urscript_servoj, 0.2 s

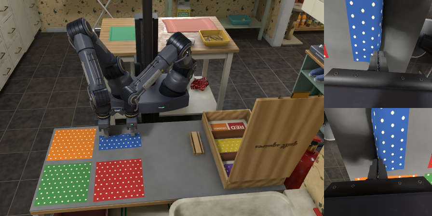R joints 4 27 4 109 -30 48 -69, 432 -232 29, 0 0 -100, 100 0 0, 2. L joints -35 55 9 83 -27 59 -32, 431 -108 29, 0 0 -100, -100 0 0, 2. Torso joints 491. Base. Camera 1397 -86 946, -78 9 -62, 11 99 2
servoj([0.0713, 0.4693, 0.0753, 1.9048, -0.5261, 0.8377, -1.2068]) # right
rq_move(251) # right
servoj([-0.6031, 0.9674, 0.1601, 1.4507, -0.4694, 1.0225, -0.5531]) # left
rq_move(251) # left
set_torso([0.491])
set_base([0.000, 0.000, 0.0000])

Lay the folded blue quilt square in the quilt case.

servoj([0.0529, 0.4334, 0.1005, 1.8405, -0.4897, 0.9420, -1.2275]) # right
rq_move(255) # right
servoj([-0.6016, 0.9281, 0.1721, 1.4014, -0.4542, 1.1057, -0.5839]) # left
rq_move(255) # left
set_base([0.000, 0.000, -0.0001])
